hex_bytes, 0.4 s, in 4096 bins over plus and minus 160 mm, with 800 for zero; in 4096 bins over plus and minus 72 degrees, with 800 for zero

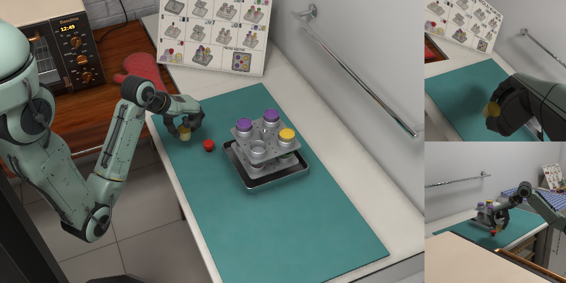R -141 962 980, 0 100 1, 81 0 58, 31, tips 19 31 148, 31 81 149, 8 81 149, -13 50 71. Camera 1866, -4 72 69, 100 6 0

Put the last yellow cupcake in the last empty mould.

3D99315DE7FF7FA891DD58008008008008008008008008007FF8107E1
